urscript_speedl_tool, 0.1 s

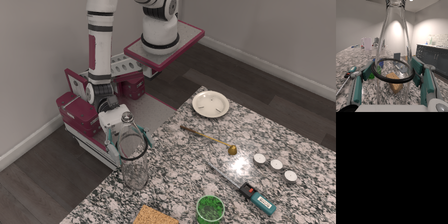R -86 662 476, 50 0 -87, -87 -2 -50, 86. Camera 1752, 0 74 68, 100 0 0

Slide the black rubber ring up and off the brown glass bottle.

speedl(in_tool([0.005, 0.001, 0.000, 0.00, -0.02, -0.30]), a=5)
rq_move(73)
